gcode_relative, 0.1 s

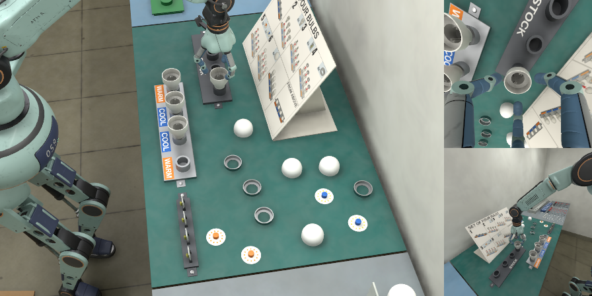R 496 286 108, 0 -1 -100, 96 29 0, 64, tips 0 -40 147, 35 20 147, -34 20 146. Base. Camera 710 -908 1265, -11 61 -78, 99 15 -2

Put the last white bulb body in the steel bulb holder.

G91 G1 X-0.2 Y-0.4 Z-2.5 A0.0 B0.0 C0.0 S64.6
